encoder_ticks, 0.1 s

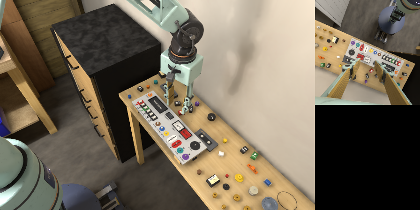R joints 13 29 108 -1 44 -30, 711 -165 225, -2 0 -100, -30 96 0, 60. Torso joints 164. Base. Camera 331 -625 947, 33 54 -78, 84 -55 -2
2200,2378,3278,2039,2549,1707,60,164,0,0,2048

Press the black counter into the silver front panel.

2173,2419,3231,2049,2541,1641,60,164,0,0,2048
